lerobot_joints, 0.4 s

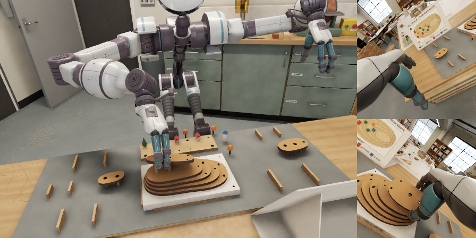R joints 123 51 -85 102 -135 59 -125, 902 -206 903, 27 -2 -96, 96 12 27, 71, tips 21 8 153, 30 103 155, 6 97 154. L joints 76 93 -17 122 84 -76 32, 605 474 1041, 0 0 -100, -100 0 0, 119, tips 21 14 152, 30 -130 154, 6 -130 154. Torso joints 281. Base. Camera 1500 -213 1393, -85 10 -51, 15 99 -6
{"right_j1.pos": 122.5, "right_j2.pos": 50.6, "right_j3.pos": -85.4, "right_j4.pos": 102.0, "right_j5.pos": -134.6, "right_j6.pos": 58.9, "right_j7.pos": -125.1, "right_grip.pos": 60, "right_thumb_x.pos": 21.0, "right_thumb_y.pos": 8.3, "right_thumb_z.pos": 153.1, "right_index_x.pos": 29.8, "right_index_y.pos": 102.8, "right_index_z.pos": 154.6, "right_middle_x.pos": 5.6, "right_middle_y.pos": 97.3, "right_middle_z.pos": 154.4, "left_j1.pos": 76.0, "left_j2.pos": 92.6, "left_j3.pos": -17.4, "left_j4.pos": 121.6, "left_j5.pos": 84.3, "left_j6.pos": -76.4, "left_j7.pos": 31.6, "left_grip.pos": 100, "left_thumb_x.pos": 21.4, "left_thumb_y.pos": 13.5, "left_thumb_z.pos": 151.9, "left_index_x.pos": 29.9, "left_index_y.pos": -129.6, "left_index_z.pos": 153.6, "left_middle_x.pos": 5.8, "left_middle_y.pos": -130.1, "left_middle_z.pos": 154.5, "t1.pos": 281.2, "forward.pos": 0.0, "left.pos": 0.0, "turn_left.pos": 0.0}

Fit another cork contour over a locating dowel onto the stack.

{"right_j1.pos": 126.1, "right_j2.pos": 46.3, "right_j3.pos": -85.7, "right_j4.pos": 89.2, "right_j5.pos": -109.3, "right_j6.pos": 61.7, "right_j7.pos": -144.6, "right_grip.pos": 47, "right_thumb_x.pos": 22.1, "right_thumb_y.pos": 19.0, "right_thumb_z.pos": 153.1, "right_index_x.pos": 29.8, "right_index_y.pos": 95.6, "right_index_z.pos": 154.4, "right_middle_x.pos": 5.7, "right_middle_y.pos": 93.3, "right_middle_z.pos": 153.7, "left_j1.pos": 76.0, "left_j2.pos": 92.7, "left_j3.pos": -17.5, "left_j4.pos": 121.6, "left_j5.pos": 84.4, "left_j6.pos": -76.1, "left_j7.pos": 31.6, "left_grip.pos": 100, "left_thumb_x.pos": 21.4, "left_thumb_y.pos": 13.5, "left_thumb_z.pos": 151.9, "left_index_x.pos": 29.9, "left_index_y.pos": -129.6, "left_index_z.pos": 153.6, "left_middle_x.pos": 5.8, "left_middle_y.pos": -130.1, "left_middle_z.pos": 154.5, "t1.pos": 282.0, "forward.pos": 0.1, "left.pos": -0.1, "turn_left.pos": 0.0}
